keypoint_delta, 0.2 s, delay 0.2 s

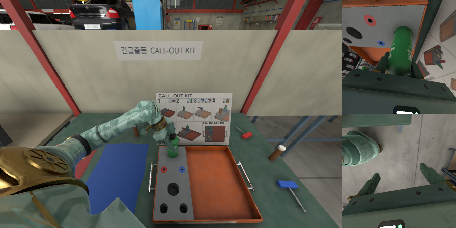R 525 311 -112, 0 100 0, 98 0 20, 110. L 20 437 329, 52 84 -14, 25 0 97, 49. Base. Head 35 38. Camera 560, 0 62 79, 100 0 0

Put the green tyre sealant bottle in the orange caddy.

R500500500 L500511500497499490502499509 B500500500
